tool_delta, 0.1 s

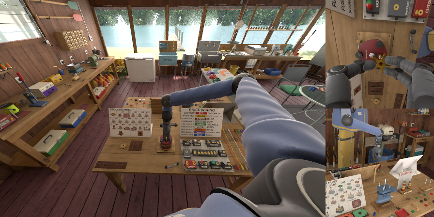R 28 772 564, 0 100 0, -3 0 -100, 19, tips 0 -21 159, 15 21 160, -15 21 160. Base. Camera 934, 0 63 77, 100 0 0

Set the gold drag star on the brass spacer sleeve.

R500500505500500500485t500516490i500487494m500487494 B500500500
